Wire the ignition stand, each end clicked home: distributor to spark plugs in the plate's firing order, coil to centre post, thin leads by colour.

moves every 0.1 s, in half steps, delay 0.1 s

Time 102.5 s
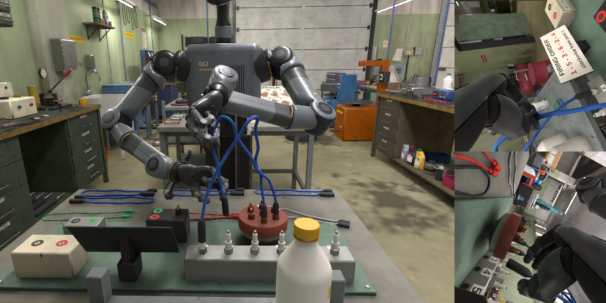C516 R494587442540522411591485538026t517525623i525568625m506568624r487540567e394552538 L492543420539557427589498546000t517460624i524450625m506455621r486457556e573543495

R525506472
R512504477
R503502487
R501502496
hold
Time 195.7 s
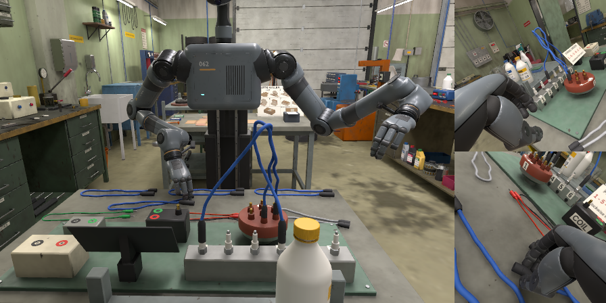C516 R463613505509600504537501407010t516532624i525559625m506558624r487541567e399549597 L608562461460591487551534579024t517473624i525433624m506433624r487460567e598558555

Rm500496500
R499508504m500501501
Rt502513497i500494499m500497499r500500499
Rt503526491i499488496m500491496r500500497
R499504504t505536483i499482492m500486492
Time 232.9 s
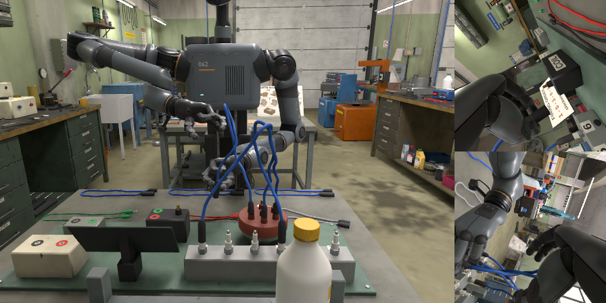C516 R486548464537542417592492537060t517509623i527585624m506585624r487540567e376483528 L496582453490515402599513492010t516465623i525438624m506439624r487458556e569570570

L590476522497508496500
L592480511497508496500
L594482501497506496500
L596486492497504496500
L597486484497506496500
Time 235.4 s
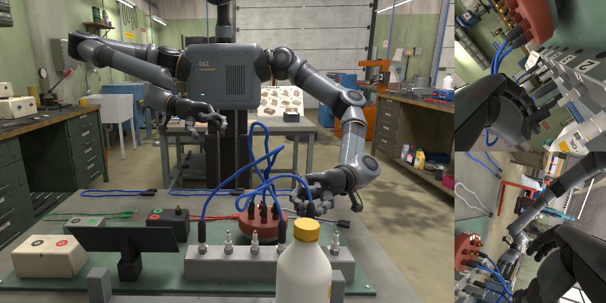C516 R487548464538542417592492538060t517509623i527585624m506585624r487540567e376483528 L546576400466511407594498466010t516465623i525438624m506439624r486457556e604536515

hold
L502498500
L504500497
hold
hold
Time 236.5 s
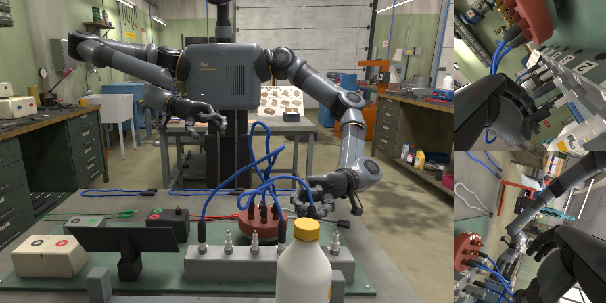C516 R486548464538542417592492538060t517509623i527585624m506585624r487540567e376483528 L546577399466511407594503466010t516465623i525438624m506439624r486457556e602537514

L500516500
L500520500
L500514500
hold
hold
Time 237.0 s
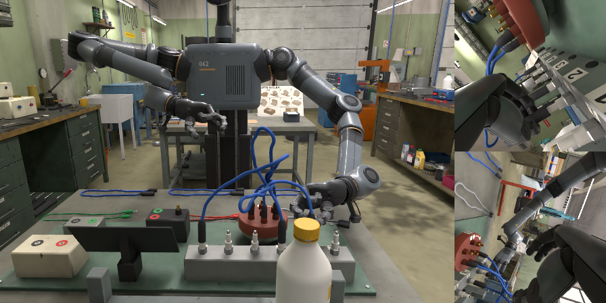C516 R486548464538542417592492538060t517509623i527585624m506585624r487540567e376483528 L546582399466511407594504466010t516465623i525438624m506439624r486457556e600539513

hold
hold
hold
L500512500
L502524500502500500500
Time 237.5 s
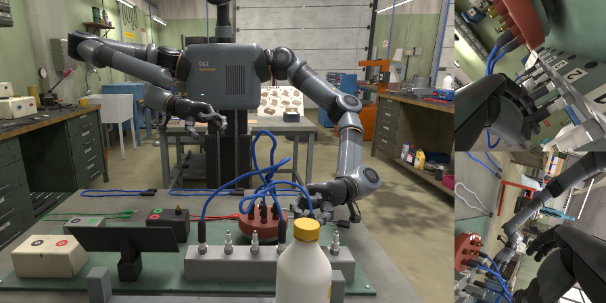C516 R486548464538542417592492538060t517509623i527585624m506585624r487540567e376483528 L546582399466511407594504466010t516465623i525438624m506439624r486457556e600539513

L502530500504500499500t507468485
L504536499
L506536499504498499500
L506544499505498497500
L506542499t507467484i499516494m500515493
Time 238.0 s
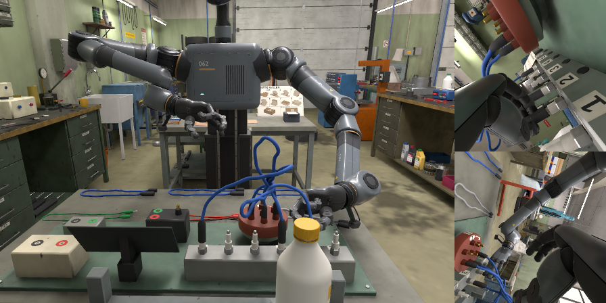C516 R486547465538541417592492538060t517509623i527585624m506585624r487540567e376483528 L546586399466511407594505466010t515465623i525438624m506438624r486457556e598541512

hold
hold
hold
L506524499
L504514499502498498500
L502506500500500500500
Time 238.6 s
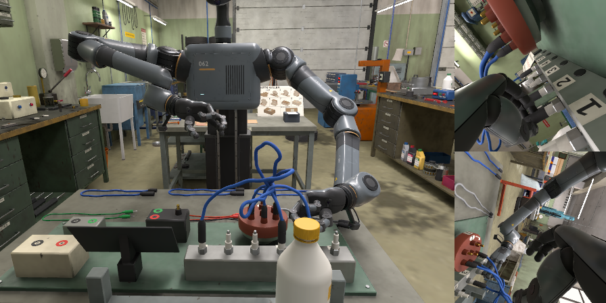C516 R486547465538541417592492538060t517509623i527585624m506585624r487540567e376484528 L546586399466511407594505466010t513465623i525438624m506438624r486457556e597542512

L500500500500500500500
L500496500e508492498
L500494498498500500500
L500494498498500500500
hold
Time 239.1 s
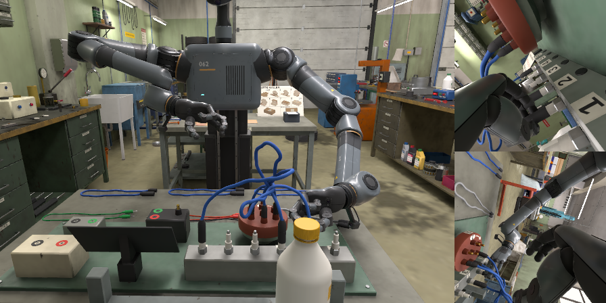C516 R487548464538542417592492538060t517509623i527585624m506585624r487540567e376483528 L546586399466511407594505466010t515465623i525438624m506438624r486457556e599541512

hold
L502502500500500500500t502483494i499508498m500508497
L502508500502500500500t499500500i500501500m500501500
L500506500t500501500i500499500m500499500
L498500502500500500500t501502500i500499500m500499500
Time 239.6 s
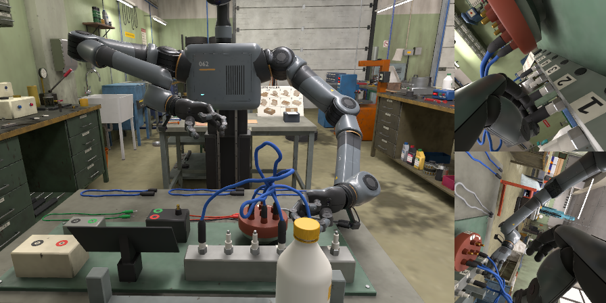C516 R486547464538542417592492538060t517509623i527585624m506585624r487540567e376483528 L546586399465511407594505466013t514466623i525437625m506437624r486457556e598541512

L502494510t501501500i500498500m500498500
L509488523t500502500i500497500m500497500
L517476543i500498500
L521466559t500503500i500500499r500501502
L524460565t501503500i500501500m500501500r500501505
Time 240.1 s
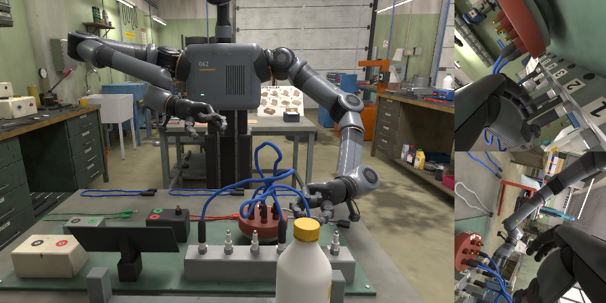C516 R486548464538542417592492538060t517509623i527585624m506585624r487540567e376483528 L548582406466511407594504466019t515469623i525434624m506434624r486457556e603539517

L522462559i500500501m500501500r500501505
L513476534t501502500i500499501r500501505
Lt501501500i500499500r500501505
Lm500499500r500501504
Lr500501503
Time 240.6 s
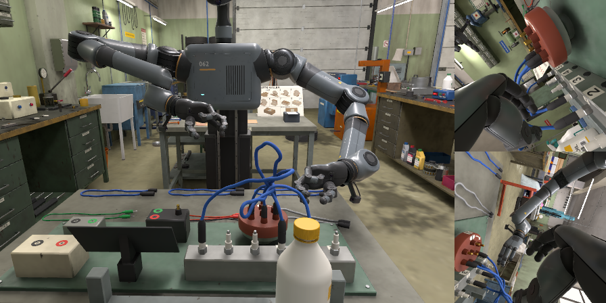C516 R487547464538542417592492538060t517509623i527585624m506585624r487540567e376483528 L552576416466511407594504466021t516472623i525434625m506435624r487459564e613534528

L500500502
Lr500500501
Lr500500501
R498500498502502500500
R497502495504502497500
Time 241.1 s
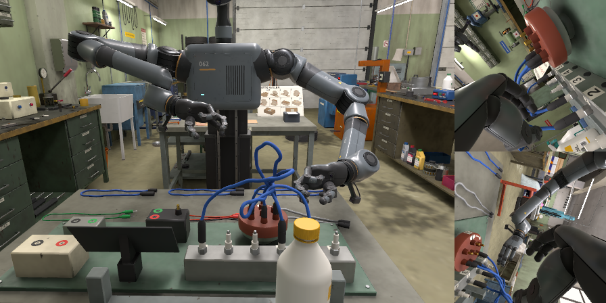C516 R486548464538542417592492538060t517509623i527585624m506585624r487540567e376483528 L552576416465511407594504466022t517472623i525434625m506434624r487460566e612534528

R494502491505502495500
R492502489507502494500
R489502486509504494500
R487504484512504491500
R481506479514504489500
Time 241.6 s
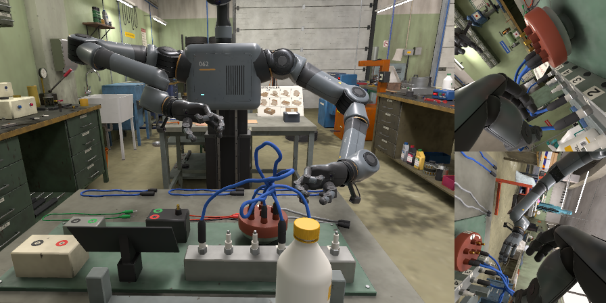C516 R484548461537546419593485534060t517509623i527585624m506585624r487540567e375486529 L551576416465511407594504466022t517472623i525434625m506434624r487460567e612534528

R477508476516506488500
R470508476518508488500
R466508476520508488500
R458510474522510487500
R450514474522512487500
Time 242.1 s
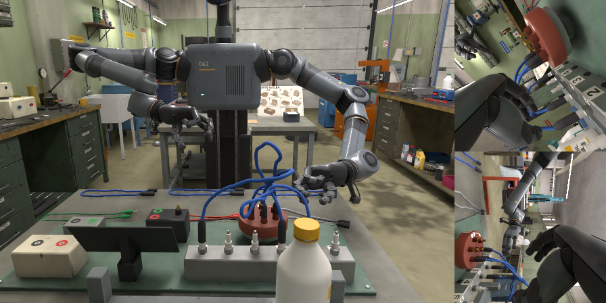C516 R477551455538555425592469524060t517509623i527585624m506585624r487540567e373493533 L551576416465511407594504466022t517472623i525434625m506434624r487460567e612534528

R441516473523512485500
R433516475525512484500e489530533
R426518479526514486500e489526537
R419520484528516486500e490522541
R412520490528516486500e493518542
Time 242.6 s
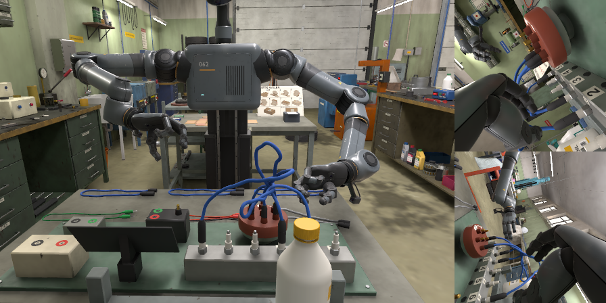C516 R459556449537566435589454504060t517509623i527585624m506585624r487540567e370500541 L551576416465511407594504466022t517472623i525434625m506434624r487460567e613534528

R405520495528516488500e493516544 Le500498500
R400522500528518488500e497512544
R395522508530518488500e497506544
R395518514531518490500e499502543
R394516520529518490500e497500546
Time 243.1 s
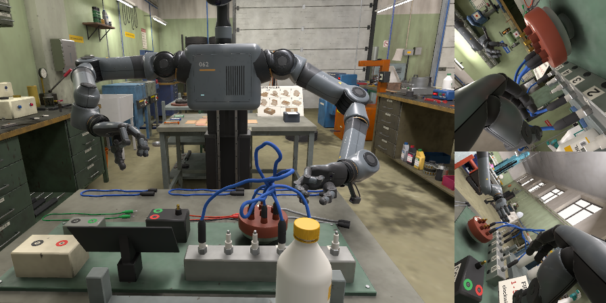C516 R432562450537578449581446476060t517509623i527585624m506585624r487540567e369503553 L551576416465511407594504466022t517472623i525434625m506434624r487460567e613534528

R397514526529518490500e497496544
R398512531529518490500e500496541
R401508537527516492500e500492539
R406504540525516493500e501484535
R414502540525516493500e502484530
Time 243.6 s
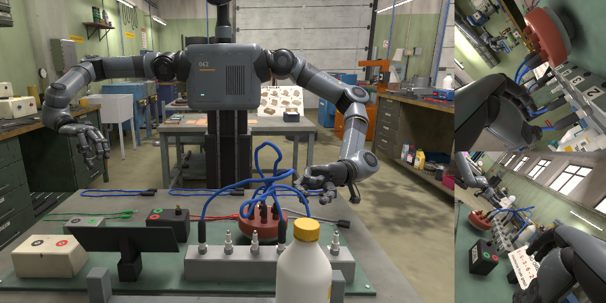C516 R404565459537586464570449449060t517509623i527585624m506585624r487540567e368502565 L551576416465511407594504465022t517472623i525434625m506434624r487460567e613534528

R421498541525514495500e501486526
R427496540523512495500e503486522
R434494538520512496500e502486520
R442494537518510496500
R452492533518510496500
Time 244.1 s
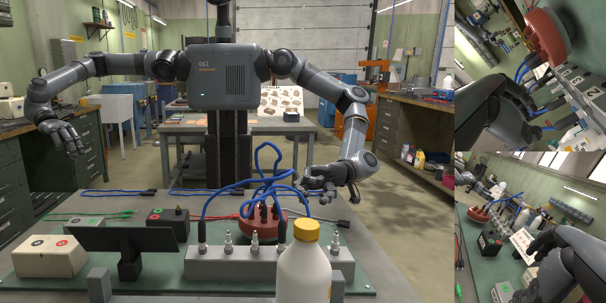C516 R383565470538590478559458431060t517509623i527585624m506585624r487540567e369498572 L551576416465511407594504466022t517472623i525434625m506434624r487460567e612534528

R459490529516508497500
R466492525512506498500
R472494520510506498500
R481496514508504498500
R488496509504504499500
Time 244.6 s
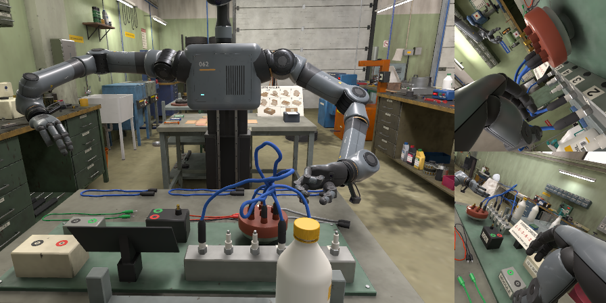C516 R374563478539591486553465423060t517509623i527585624m506585624r487540567e370495576 L551576416465511407594504466022t517472623i525434625m506434624r487460567e613534528

R493498506502502500500e500494500
Re499492494
hold
hold
hold
hold
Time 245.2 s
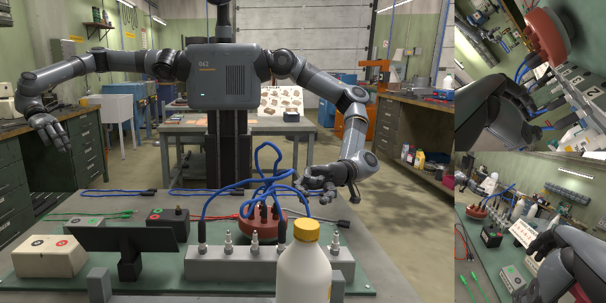C516 R372562479539591487552466421060t517509623i527585624m506585624r487540567e370494576 L551576416465511407594504466022t517472623i525434625m506434624r487460567e613534528

R502498500
hold
R502500500
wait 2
L510488520499502494500t500501500i500499500m500499500
L525478540498504488500
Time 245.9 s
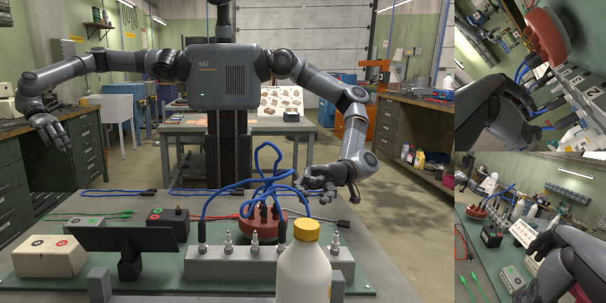C516 R373562479539591487552466422060t517509623i527585624m506585624r487540567e370494576 L551576416465511407594504466022t517472623i525434625m506434624r487460567e613534528

L541476551497508478500
L551478551496514470500t500501500
L561486549495518468500
L567492545498520470500
L562500542500522471500
